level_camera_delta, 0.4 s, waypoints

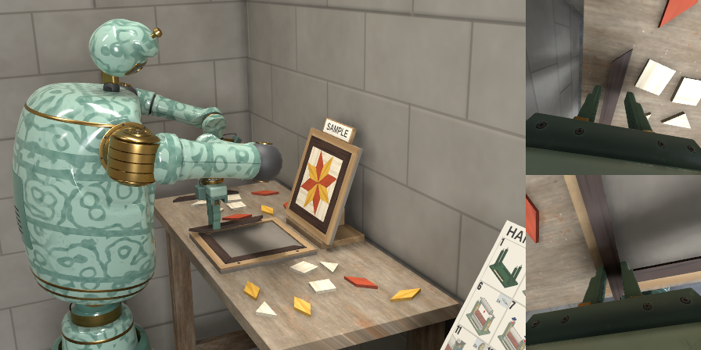R -155 669 1725, 0 100 0, 40 0 -92, 24. L -173 672 2090, 1 100 0, 33 0 -94, 38. Base. Camera 1512, -1 30 96, 100 3 0

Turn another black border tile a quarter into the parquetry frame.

R514503507500501500476 L501517500 B500500500
